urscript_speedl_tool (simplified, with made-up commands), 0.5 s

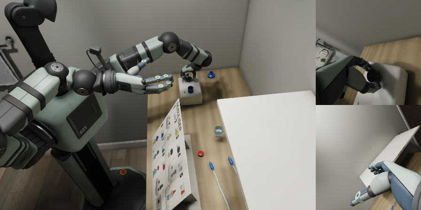R -45 375 514, 79 2 61, 61 11 -79, 81, tips 13 -10 103, 18 89 104, 3 90 105, -11 90 102. L 77 864 1067, -1 100 0, 86 1 -51, 45, tips 13 -10 104, 20 -68 105, 6 -68 105, -8 -34 55. Base. Camera 1755, -8 70 71, 99 12 0

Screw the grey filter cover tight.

right: speedl(in_tool([0.000, 0.000, 0.000, 0.00, 0.00, 0.00]), a=5)
right: rq_move(0)
right: set_thumb([0.000, 0.000, 0.000])
right: set_index([0.000, 0.000, 0.000])
right: set_middle([0.000, 0.000, 0.000])
right: set_ring([0.000, 0.000, 0.000])
left: speedl(in_tool([0.000, 0.000, 0.002, 0.00, 0.00, 0.00]), a=5)
left: rq_move(155)
left: set_thumb([-0.001, -0.014, 0.000])
left: set_index([-0.001, 0.014, 0.000])
left: set_middle([0.000, 0.016, 0.000])
left: set_ring([0.000, 0.000, 0.000])
set_base([0.000, 0.000, 0.000])
